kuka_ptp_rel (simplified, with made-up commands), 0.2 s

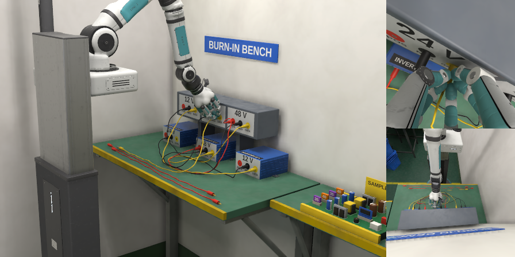R joints 2 43 124 7 -25 105, 615 -32 218, 62 -8 -78, -35 -92 -19, 9, tips 0 -12 147, 12 -4 147, 7 10 147, -7 11 148, -13 -3 147. Torso joints 902. Base. Camera -895 -1759 752, 60 75 -25, 78 -62 1

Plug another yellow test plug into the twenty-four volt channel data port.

PTP_REL {A1 -0.01, A2 -0.06, A3 -0.45, A4 0.16, A5 0.52, A6 -0.16}
GRIP(0.0)
SET_ring({ring_x 0.9, ring_y -1.4, ring_z -0.8})
SET_little({little_x 1.3, little_y 0.4, little_z 0.0})
